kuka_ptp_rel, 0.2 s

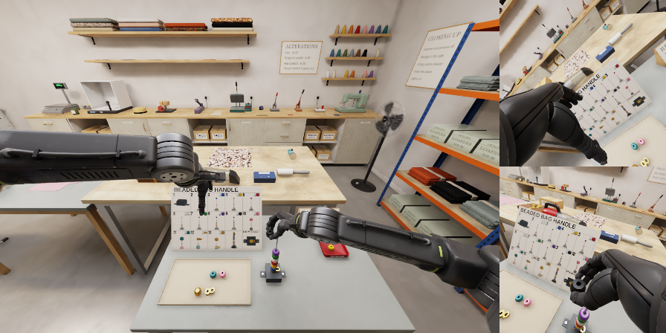R joints 70 53 -81 122 45 -53 88, 499 -79 277, -1 50 -87, 100 2 0, 19, tips 13 23 104, 20 55 105, 4 55 105, -8 34 48, -18 34 44. L joints 127 40 -113 118 78 -69 80, 502 112 424, 0 0 -100, -100 0 0, 81, tips 13 10 103, 18 -89 104, 3 -90 105, -11 -90 102, -24 -88 86. Torso joints 821. Base. Camera 144 -2 736, 86 -2 -51, -2 -100 0

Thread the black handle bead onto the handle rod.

R: PTP_REL {A1 -1.45, A2 1.21, A3 -0.14, A4 -1.25, A5 -0.37, A6 2.16, A7 -1.27}
R: GRIP(4.1)
L: PTP_REL {A1 -0.04, A2 0.03, A3 -0.02, A4 -0.04, A5 -0.02, A6 0.04, A7 -0.06}
